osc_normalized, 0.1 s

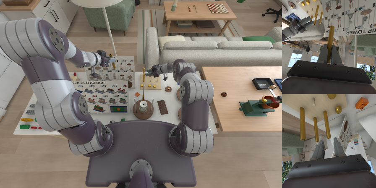R 610 -57 867, 29 71 -64, -92 38 0, 32. L 531 183 1102, 64 -42 -65, 54 84 0, 15. Base. Head 0 62. Camera 8 0 1628, 47 0 -88, 0 -100 0

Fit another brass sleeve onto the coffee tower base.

[0.012, 0.026, -0.057, 0.000, 0.000, 0.000, 0.33, 0.000, 0.000, 0.000, 0.000, 0.000, 0.000, 0.81, 0.000, 0.000, 0.000, 0.000, 0.000]
